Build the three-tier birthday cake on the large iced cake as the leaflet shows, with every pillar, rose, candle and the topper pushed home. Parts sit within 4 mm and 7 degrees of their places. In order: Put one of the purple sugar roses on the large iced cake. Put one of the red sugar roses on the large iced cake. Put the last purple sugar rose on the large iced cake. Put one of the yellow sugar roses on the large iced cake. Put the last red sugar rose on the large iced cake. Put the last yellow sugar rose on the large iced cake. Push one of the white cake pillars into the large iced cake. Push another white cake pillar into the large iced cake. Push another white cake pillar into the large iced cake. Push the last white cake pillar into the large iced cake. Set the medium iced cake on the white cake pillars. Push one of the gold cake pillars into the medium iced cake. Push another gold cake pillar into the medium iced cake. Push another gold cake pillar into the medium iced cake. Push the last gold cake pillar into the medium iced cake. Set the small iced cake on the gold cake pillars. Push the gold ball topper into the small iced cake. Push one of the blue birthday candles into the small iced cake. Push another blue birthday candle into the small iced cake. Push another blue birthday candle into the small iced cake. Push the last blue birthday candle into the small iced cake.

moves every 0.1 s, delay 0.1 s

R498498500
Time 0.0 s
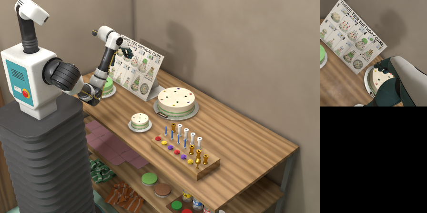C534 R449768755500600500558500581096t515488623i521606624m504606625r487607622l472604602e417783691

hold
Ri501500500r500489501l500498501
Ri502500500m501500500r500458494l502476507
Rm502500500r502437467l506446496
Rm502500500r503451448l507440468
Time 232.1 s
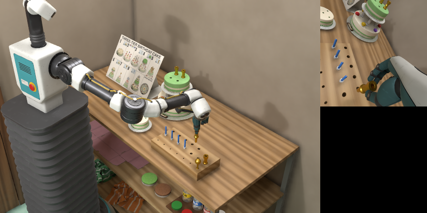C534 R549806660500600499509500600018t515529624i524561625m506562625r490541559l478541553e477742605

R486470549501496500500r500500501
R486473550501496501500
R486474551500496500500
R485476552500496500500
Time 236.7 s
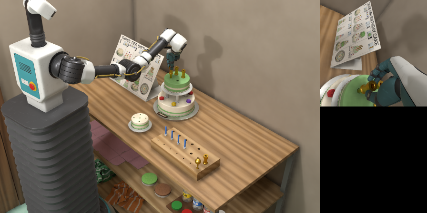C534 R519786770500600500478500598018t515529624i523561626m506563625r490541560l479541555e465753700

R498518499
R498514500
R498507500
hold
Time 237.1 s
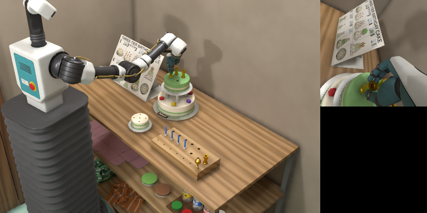C534 R519793770500600500478500598018t515529624i523561626m506562625r490541560l479541555e465755700

R498499499
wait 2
Rt500502500i500499500m500499500
R499498499t500499500i500499500m500499500
Rt500498500i500502500m500502500
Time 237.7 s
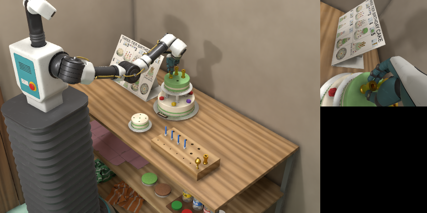C534 R519793770500600500478500598019t515528625i524562626m506563625r490541560l479541555e465755700

Rt500496500i500504500m500504500
R498498500t500494500i500509500m500507500r500500501l500500501
Rt500497500i500507500r500500502l500499502
Rl500498503
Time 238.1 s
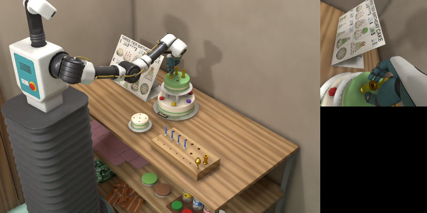C534 R519793770500600500478500598031t515523625i524569626m506569625r490541561l478540556e465755700

Rr500500502
R498496499t500497500i500504500m500504500r500500502l500500502
R498487499r500500502l501500502
R499477496500502500500r500500502
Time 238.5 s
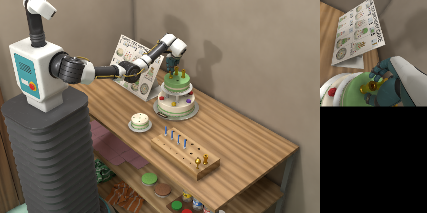C534 R519792770500600500478500598035t514522624i524572626m506572625r490541564l478539558e465755700

R503475484500509500500
R508481468500516500500r500499501
R512491454500523500500r500499501
R514498447500526500500
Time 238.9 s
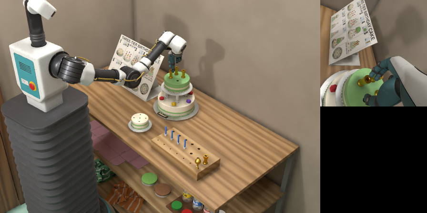C534 R523784760500600501498499600038t514520624i524574626m506574625r490540566l479539560e466764692

R514505444500528501500
R514507445500528500500
R514510446499528500500
R515511446499528500500
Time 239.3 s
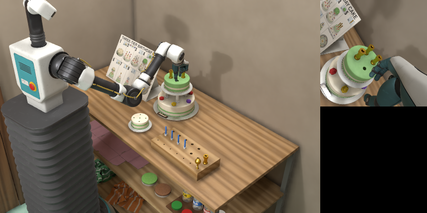C534 R528787740500600501531499595038t514520624i524574626m506574625r490540566l479539560e467774677

R515511446500528500500
R515512446500528500500
R514513446500528500500
R514513446500528501500
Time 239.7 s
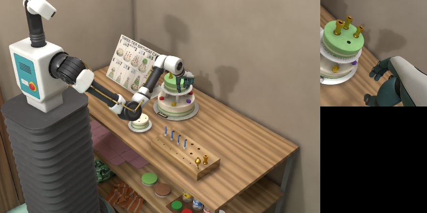C534 R536793716500600501569499573039t514520624i524574626m506574625r490540566l479539560e468781649

R514514446499528500500
R515514447499528500500
R514515448500528500500
R514515447500528500500
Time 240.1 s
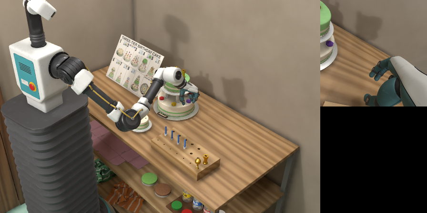C534 R543799694500600500591500541039t514520624i524574626m506574625r490540566l479539560e468778628

R514516447500528500500
R515516448500528500500
R515516448500528500500
R515517448499527500500
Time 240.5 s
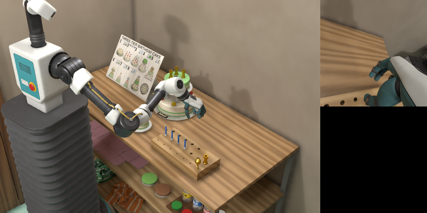C534 R549806673500600501600500504039t514520624i524574626m506574625r490540566l479539560e468770614

R514517448499527500500
R514518449499527500500
R513518451500526500500
R513518453500525500500
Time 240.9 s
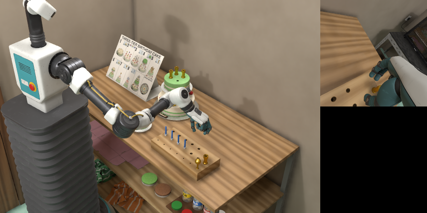C534 R556814652500600500594500467039t514520624i524574626m506574625r490540566l479539560e468766609

R511516459499521500500
R509515466499518500500
R506513474499514500500
R504512481500511500500
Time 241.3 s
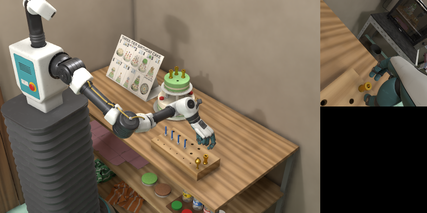C534 R560821638499600500583501444039t514520624i524574626m506574625r490540566l479539560e468768611

R502507490500506499500
hold
hold
hold
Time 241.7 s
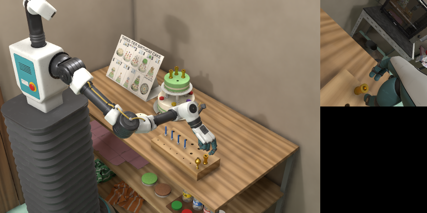C534 R561823635500600500579500439039t514520624i524574626m506574625r490540566l479539560e468770612

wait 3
R499498501
hold
hold
R500512500t501505500i500494500m500495500
R500524500
R499527500t500505500i500494500m500495500
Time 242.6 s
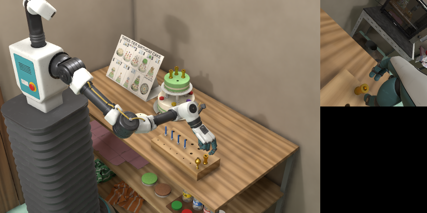C534 R561826635500600500579500439033t515523624i524571626m506571625r490540566l479539560e467773616

R500518500t500504500i500494500m500495500
R499508500t500504500i500494500m500495500
Rt500504500i500494500m500495500
Rt500505500i500494500m500495500
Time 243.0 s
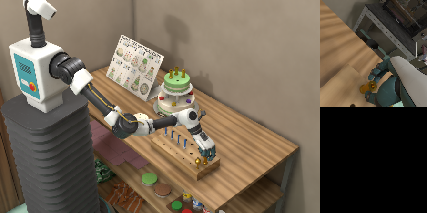C534 R562833635500600500579500439022t515527625i524564626m506565626r490540566l479539560e466776619

R499498500t500500499i500493500m500494500
Rt500504499i500497499m500498499
Rt501509498i499497498m500498498r500500498l500501498
Rt501515497i499497498m500497498r500500497l500500497
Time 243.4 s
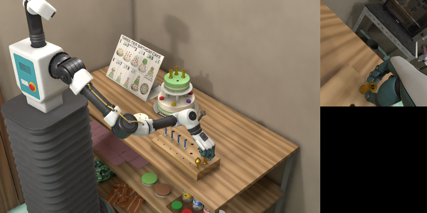C534 R562833635500600500579500439018t515527625i524559626m506562626r490540566l479539560e466776619

R499493501t501511497r500500497l501500497
R499484501t501508498m500497499r500500497l501500497
R499473501t500506498r500500497
R498463502t500505499i499496499r500500497l500500498
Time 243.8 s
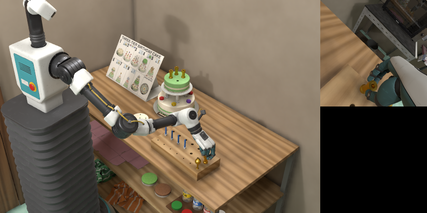C534 R562830635500600500579500439017t515530624i524561626m506563626r490540562l479539556e467773616

R496455509500499500500i499497499r500501498l500501498
R494450520500498500500m500498499
R491453533500496501500t500505499r500502499
R489459543500495501500
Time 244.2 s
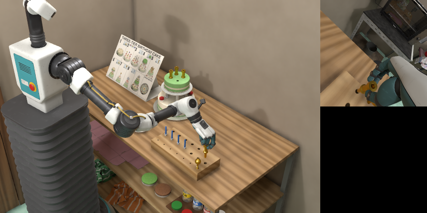C534 R560813640501600500581500441018t515529625i524561626m506563625r490541559l479540553e471765611

R487465549500494501500r499501500l500500501
R487471552500494500500i500498499r499500501
R487474554500494500500
R486477555500494500500
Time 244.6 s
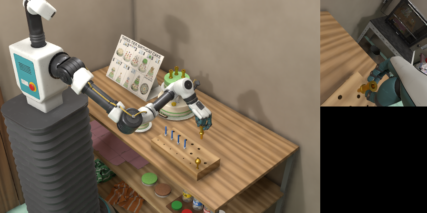C534 R556801657500600500585500447018t515529625i524561625m506563625r490542559l479540554e472771621

R486479555500493500500
R485481556500493500500
R485483556500493500500
R485484557500494500500
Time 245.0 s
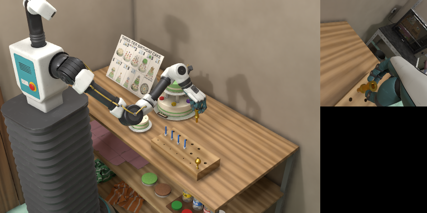C534 R551793679500600500589500454018t515529625i524561625m506563625r490542560l478540554e470779645

R485485556500494500500
R485486557500493500500
R485487557500493500500
R485488557500493500500
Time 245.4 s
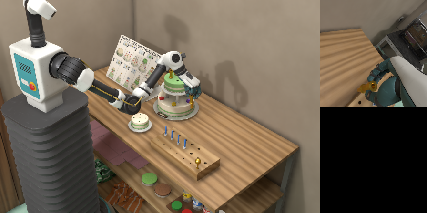C534 R544787705500600500593500464018t515529625i524561625m506563625r490542560l478540554e464778675

R485489557500493500500
R484490557500493500500
R484491557501493499500
R484492557501493499500
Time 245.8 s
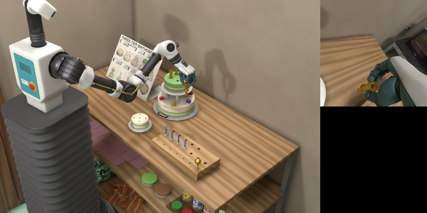C534 R539783725499600499596500472018t515529625i524561625m506563625r490542560l478540554e460774689

R485493555501494500500
R486494552500494500500
R487496546500495500500
R489498540500495499500
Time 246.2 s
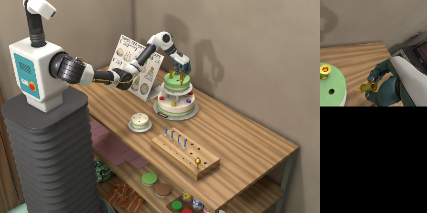C534 R532781750500600500598500482018t515529625i524561625m506563625r490542560l478540554e453763706

R491500532501496499500t501505499r500500501
R492502524501497500500
R494503515501498500500
hold
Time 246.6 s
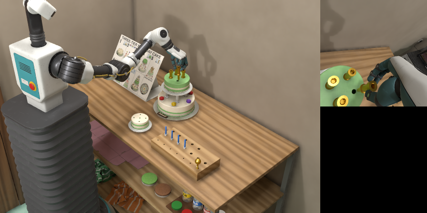C534 R529782761500600500599500486018t515529625i524561625m506563625r490542560l478540554e451758710

hold
hold
hold
hold
hold
